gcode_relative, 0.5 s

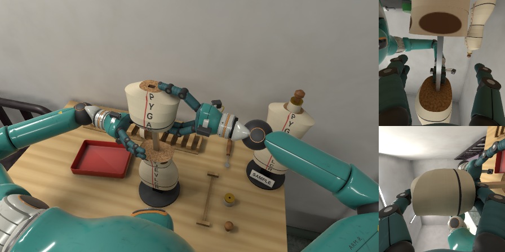R 376 69 408, 4 100 1, 2 1 -100, 105, tips 0 -65 145, 12 56 146, -12 57 146. L 384 112 286, -4 -100 1, 100 -4 1, 126, tips 0 75 145, 12 -74 147, -12 -74 147. Base. Camera -83 -126 834, 69 19 -70, 31 -95 5

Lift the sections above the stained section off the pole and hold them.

T1 G91 G1 X-0.4 Y0.2 Z28.3 A0.0 B0.0 C0.0 S90.1
